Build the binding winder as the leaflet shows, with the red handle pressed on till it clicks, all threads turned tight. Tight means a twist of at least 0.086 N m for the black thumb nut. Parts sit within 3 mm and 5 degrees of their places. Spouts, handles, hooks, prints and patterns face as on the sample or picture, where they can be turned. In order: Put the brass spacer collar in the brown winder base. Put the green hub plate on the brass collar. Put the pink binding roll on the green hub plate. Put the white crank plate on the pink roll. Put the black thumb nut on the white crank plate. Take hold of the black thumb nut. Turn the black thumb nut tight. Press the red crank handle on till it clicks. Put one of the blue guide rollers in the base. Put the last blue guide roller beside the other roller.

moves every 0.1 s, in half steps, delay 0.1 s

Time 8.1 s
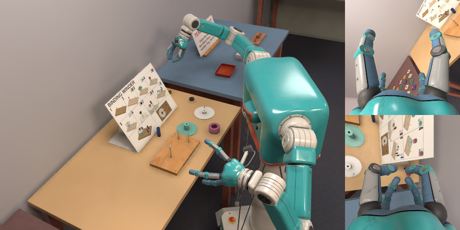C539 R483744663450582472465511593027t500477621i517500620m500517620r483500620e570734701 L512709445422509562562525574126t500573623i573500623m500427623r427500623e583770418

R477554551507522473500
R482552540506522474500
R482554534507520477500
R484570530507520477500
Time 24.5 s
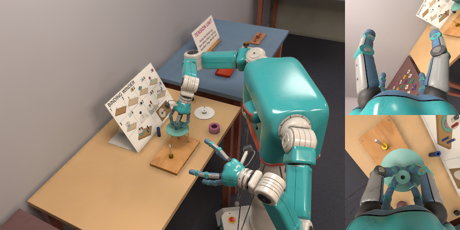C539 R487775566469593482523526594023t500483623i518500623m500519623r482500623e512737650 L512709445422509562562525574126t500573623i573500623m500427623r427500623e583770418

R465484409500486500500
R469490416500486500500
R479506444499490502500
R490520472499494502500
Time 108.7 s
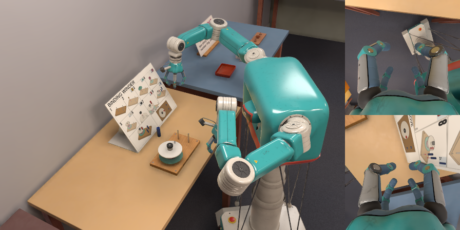C539 R485764641491599489505511599041t500473623i527500623m500527623r473500623e546716691 L530756508492600503464494593069t500541623i541500623m500459623r459500623e534717436

R457480597497530503500
R451480595496530500500
R448480591496530500500
R447482591497530503500
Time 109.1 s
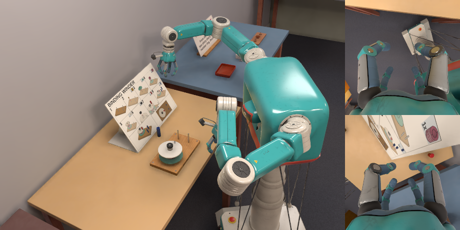C539 R475761662488599489527514595041t500473623i527500623m500527623r473500623e550715693 L530756508492600503464494593069t500541623i541500623m500459623r459500623e534717436

R449488585497532503500e481498488
R454500577495534502500e475500486
R461522564497534503500e478512489
R468548552497532501500e478528491
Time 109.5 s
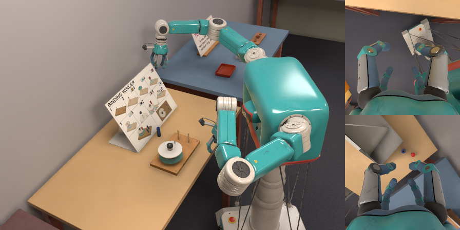C539 R464760679484598488549518585041t500473623i527500623m500527623r473500623e545715690 L530756508492600503464494593069t500541623i541500623m500459623r459500623e534717436

R480572535497530501500e488534497
R488592519497532503500
R498602506497530503500
R500600500495528502500
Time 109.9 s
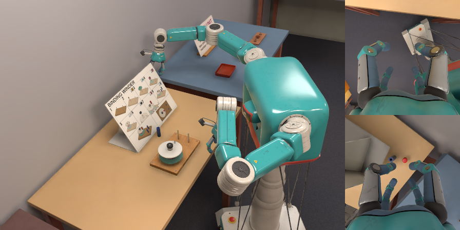C539 R459777686481598490567520571041t500473623i527500623m500527623r473500623e542722689 L530756508492600503464494593069t500541623i541500623m500459623r459500623e534717436

R500580500497522501500
R501558498497516501500
R503530499499510502500
hold
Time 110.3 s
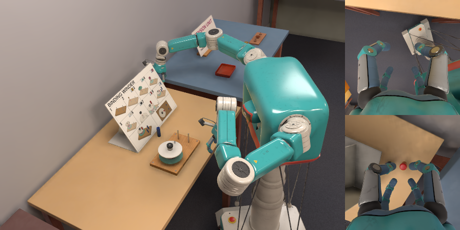C539 R459794685479597491577523560041t500473623i527500623m500527623r473500623e543729690 L530756508492600503464494593069t500541623i541500623m500459623r459500623e534717436

R502498501
hold
Rt500502500i498500500m500499500r502500500
R496506499t500506500i495500500m500495500r505500500
R491522496i495500500r505500500
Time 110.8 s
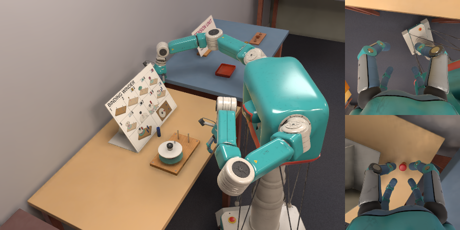C539 R459794685478597491577523559039t500474623i526500623m500527623r474500623e543730690 L530756508492600503464494593069t500541623i541500623m500459623r459500623e534717436

R493532497t500506500i495500500m500495500r505500500
R496530500t500505500i494500500m500495500r505500500
R500528500t500505500i494500500m500495500r505500500
R502526501500500500500t500505500i494500500m500495500r505500500
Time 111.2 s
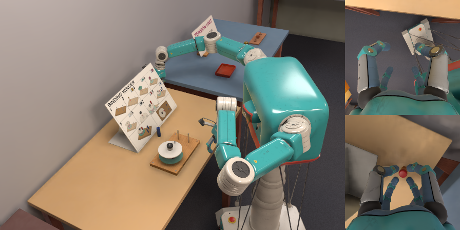C539 R458801685478597491577523559026t500482623i520500623m500521623r480500623e541733688 L530756508492600503464494593069t500541623i541500623m500459623r459500623e534717436

R503518499t500505500i494500500m500495500r506500500
Rt500505500i494500500m500495500r506500500
R502498501t500506500i494500500m500495500r506500500
Rt500500499i498500500m500500499r506500500
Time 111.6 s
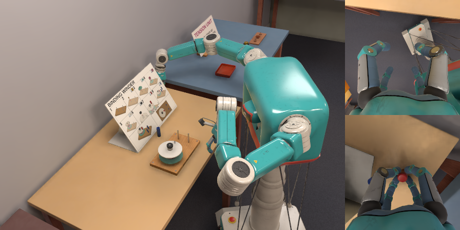C539 R458805685478597491577523559016t500487624i514500624m500516624r485500624e540735687 L530756508492600503464494593069t500541623i541500623m500459623r459500623e534717436

Rt500506497i490500495m500491496r509500496
Rt500513492i480500488m500481489r518500488
Rt500517490i476500484m500477486r523500484
Rt500513493i480500488m500480489r519500488
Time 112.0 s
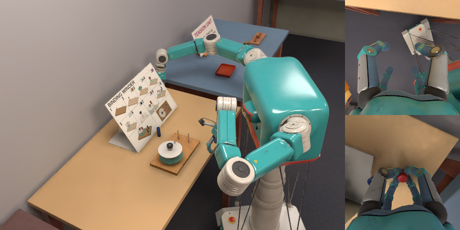C539 R458805685478597491577522559013t500489623i513500623m500515623r487500623e540735687 L530756508492600503464494593069t500541623i541500623m500459623r459500623e534717436

Ri480500488
hold
Rt500513493m500480489r520500488
R503480499t500519487i471500478m500471480r528500479
R503458497498502499500t500521486i469500476m500469478r530500477
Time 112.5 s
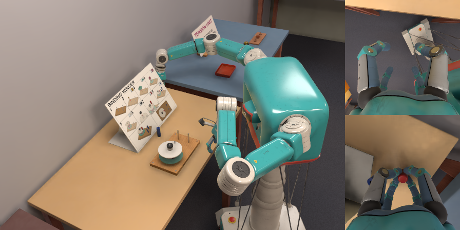C539 R458805685478597491577523559012t500489623i512500623m500515623r487500623e540735687 L530756508492600503464494593069t500541623i541500623m500459623r459500623e534717436

R520442482499504497500r531500476
R543442461500506496500m500469477
R563456443500506496500
R574474433499506497500t500520486i469500475m500468476r531500475
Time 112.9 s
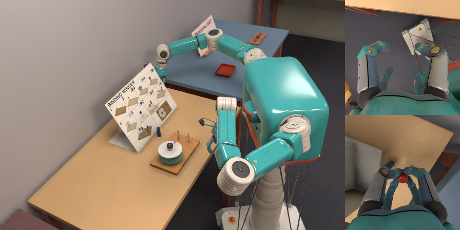C539 R462795681480598491579521557011t500490622i512500623m500515623r488500623e545729691 L530756508492600503464494593069t500541623i541500623m500459623r459500623e534717436

R581486427499506497500t500523483i465500471m500465472r534500471
R582490425500506496500t500524481i464501468m500463469r536501468
R580490424500506496500t500524482
R578490423500506496500t500521485i467501473m500466473r533501473
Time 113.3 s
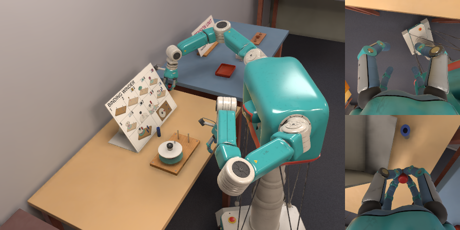C539 R479791666481598493582520553011t500491622i511500622m500515622r488500622e555722696 L530756508492600503464494593069t500541623i541500623m500459623r459500623e534717436

R573490419500506496500t500518488i470501477m500468477r530501477
R569490413499506497500i470501477r530501477
R560488410499506497500i470501477r530501477e489494496
R552488407500508496500i470501477r530501477
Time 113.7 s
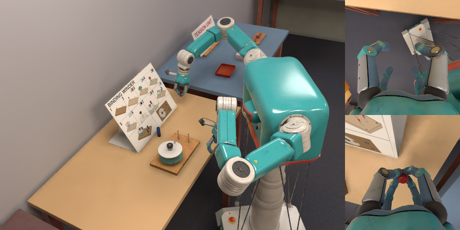C539 R495789649483598493585518549011t500490622i512500622m500515623r488500622e559719697 L530756508492600503464494593069t500541623i541500623m500459623r459500623e534717436

R542488400501508496500i470501477r530501477
R533488395501508496500i470501477r530501477
R521486394501508496500i470502477m500468476r530501476
R511486392501508496500i470502477r530502476
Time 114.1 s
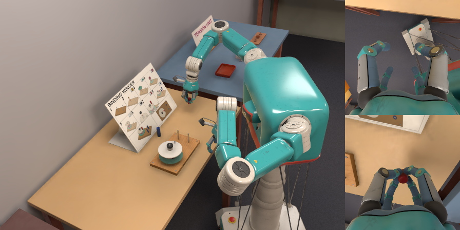C539 R505787628485599495588515545011t500490622i512500622m500515623r488500622e548722693 L530756508492600503464494593069t500541623i541500623m500459623r459500623e534717436

R500488392501508498500i470502477r530502476
R489488392501508498500i470502477r530502476e407522415
R478486394501508498500i470502477r530502476
R471486396501506498500i470502477r530502476
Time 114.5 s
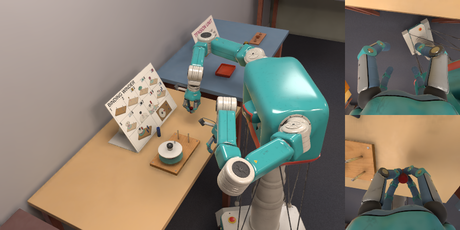C539 R505784605487599497591513540011t500490622i512500622m500515623r488500622e528729677 L530756508492600503464494593069t500541623i541500623m500459623r459500623e534717436

R465488398501506498500i470502477r530502476
R459488402501506498500i470502477r530502476
R455488402502506501500i470502477r530502476
R454488404502506501500i470502477r530502476
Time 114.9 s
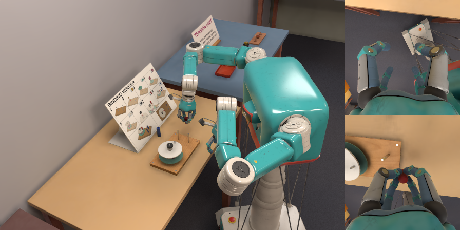C539 R497782583488599499593511536011t500490622i512500622m500515623r488500622e514731655 L530756508492600503464494593069t500541623i541500623m500459623r459500623e534717436

R456488405500506500500i470502477r530502476
R456488409500506500500i469503476m500467475r531502475
R465488426502506501500t500522485i466502471m500464470r534502470
R476490447t500524482i463502466m500461465r537502465
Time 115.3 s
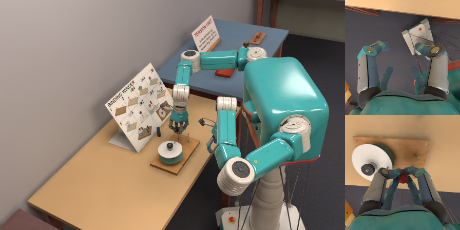C539 R487780563489599501594510531011t500490622i512500622m500515623r488500622e508730633 L530756508492600503464494593069t500541623i541500623m500459623r459500623e534717436

R486494471t500521485i466503471m500464470r534503470
Rt500518488i470503477m500468475r530503476
Ri470503477r530503476
Ri470503477r530503476
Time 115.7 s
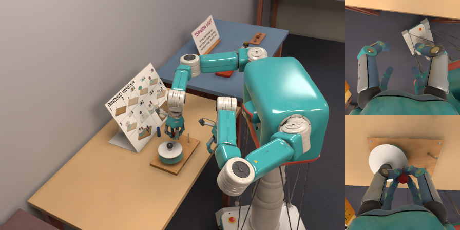C539 R484780555489599502595510530011t500490622i512500622m500515622r488500622e507729624 L530756508492600503464494593069t500541623i541500623m500459623r459500623e534717436

Rt500518489i470503477r530503476
R502500501i470503477r530503476
R500504500i470503477r530503476
R500508500501500498500i470503477r531503476
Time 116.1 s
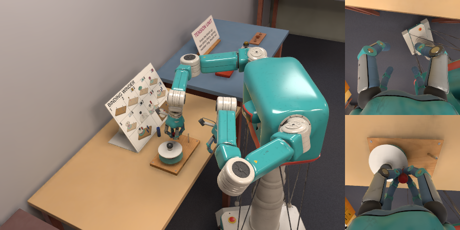C539 R484780555488599502595511530011t500490622i512500623m500515622r488500622e507729625 L530756508492600503464494593069t500541623i541500623m500459623r459500623e534717436

R500508500500500496500i470503477r531503476
R502508501i470503477r531503476
R503508499i470503477m500467475r531503476
R503508499i470503477r531503476
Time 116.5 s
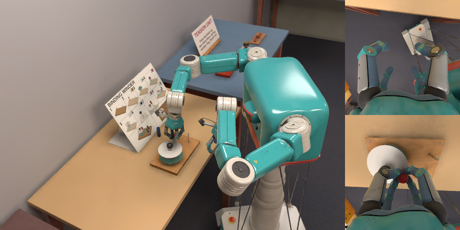C539 R483782555490600502595509530011t500490622i512500623m500515622r488500622e507731624 L530756508492600503464494593069t500541623i541500623m500459623r459500623e534717436

R502508501i470504477r531503476
R502508501i470504477r531504476
R502508501i470504477r531504476
R503504499i470504477r531504476
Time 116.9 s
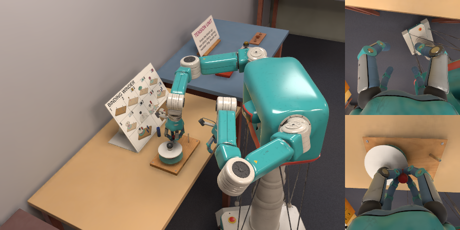C539 R483784555490600502595509530011t500490622i512500623m500515622r488500622e507732624 L530756508492600503464494593069t500541623i541500623m500459623r459500623e534717436

R503500499501500498500i470504477r531504476
Rt500518489i470504477r531504476
Ri470504477r531504476
Ri470504477r531504476
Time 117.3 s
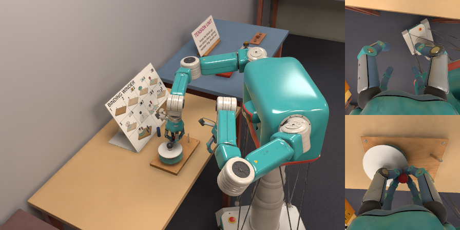C539 R484785555491600502595508530011t500490622i512500623m500515622r488500622e507732624 L530756508492600503464494593069t500541623i541500623m500459623r459500623e534717436

R502502501i470504477m500467474r531504476
R502508501i470504477r531504476
R502512501i470504477r531504476
R502512501t500517489i470504477r531504476
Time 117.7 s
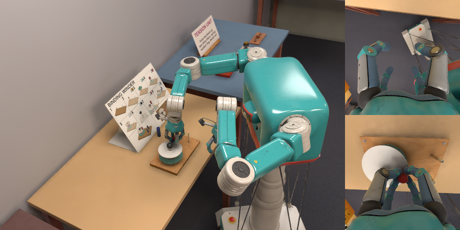C539 R484787555491600502595508530011t500490622i512500623m500515622r488500622e507733624 L530756508492600503464494593069t500541623i541500623m500459623r459500623e534717436

R502514501t500518488i469504476m500466473r531504475
R502520501t500520486i466504471m500463468r534504470
R502524501t500523483i463503466m500460462r537503465
R502528501t500527477i462500463m500461464r538500464
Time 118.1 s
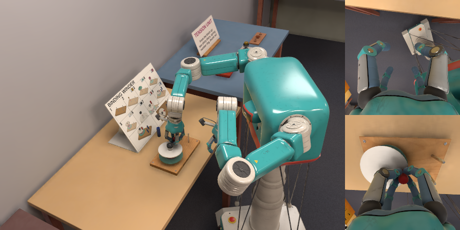C539 R484788555490600502595509530010t500491621i511500622m500515622r488500622e507734624 L531756508492600503464494593069t500541623i541500623m500459623r459500623e534717436

R502530501t500526478i462500464m500461465
hold
Rt500525479i463500465
hold
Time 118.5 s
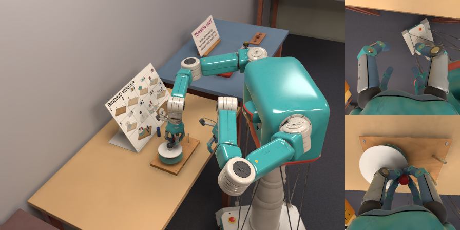C539 R484788555490600501595509530010t500492620i511500621m500515622r489500621e507734624 L531756508492600503464494593069t500541623i541500623m500459623r459500623e534717436

hold
R503518503
R503508503
R503498503
R503490503
